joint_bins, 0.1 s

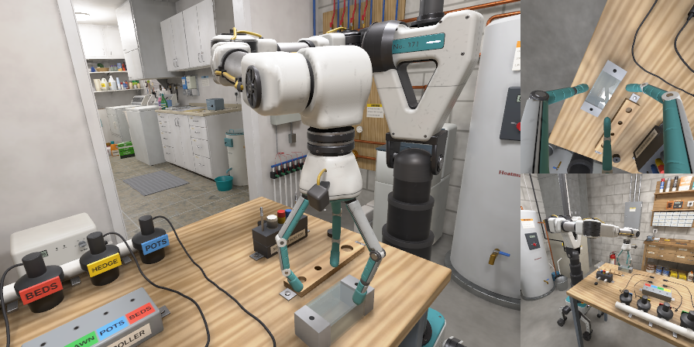R joints 91 13 -99 77 -88 81 -20, 535 66 68, -1 -1 -100, -11 -99 1, 83, tips 0 -48 199, 41 24 199, -42 24 200. Torso joints 394. Base. Camera 858 274 365, -65 -70 -30, -71 70 -7

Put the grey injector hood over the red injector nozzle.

128 128 128 128 128 128 128 123 128 128 128 128 128 128 128 128 128 128 128 128 128
